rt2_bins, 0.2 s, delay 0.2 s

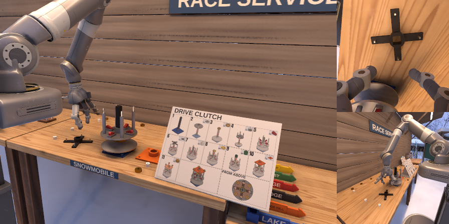R 435 169 119, 7 -14 -99, 90 44 0, 61, tips 0 -43 176, 30 121 160, 0 42 178, -30 123 158. Base. Camera -293 -740 496, 84 48 -27, 50 -86 5

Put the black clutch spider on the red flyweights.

0 126 133 113 133 131 134 152 128 128 128 128 128 128 128 128 128 128 128 128 128 128 128
